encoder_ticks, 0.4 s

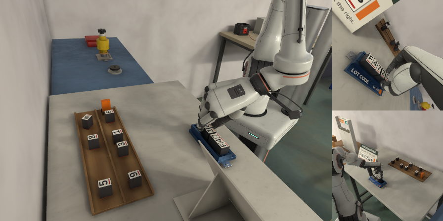R joints -32 -9 135 -77 73 58, 453 39 896, -10 -43 -90, 92 -38 7, 11, tips 21 44 176, 22 89 177, 9 63 89, -15 61 79, -31 59 72. Torso joints 393. Base. Camera 966 332 1316, -61 -58 -54, -72 69 7
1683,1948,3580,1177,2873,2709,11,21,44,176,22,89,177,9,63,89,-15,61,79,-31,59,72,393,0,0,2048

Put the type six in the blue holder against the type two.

1679,1955,3575,1179,2872,2714,0,23,62,171,24,73,172,9,63,89,-15,61,79,-30,59,73,393,0,0,2048
